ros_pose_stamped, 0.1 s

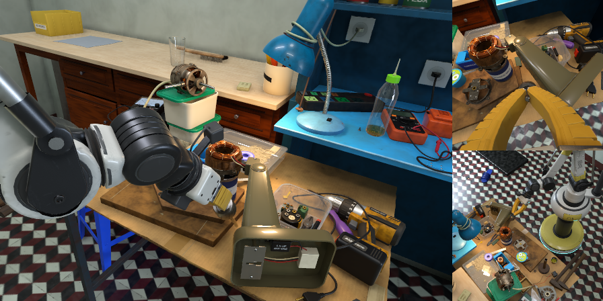R 244 -460 159, 43 -51 -74, -77 -64 0, 0. Camera -196 -328 533, 83 -26 -49, -26 -96 6
pose: {position: {x: 0.2441, y: -0.4596, z: 0.1591}, orientation: {x: 0.846, y: -0.395, z: 0.324, w: 0.152}}
gripper: {position: 0.0000}

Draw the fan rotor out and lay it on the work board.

pose: {position: {x: 0.2393, y: -0.4555, z: 0.1315}, orientation: {x: 0.843, y: -0.407, z: 0.316, w: 0.152}}
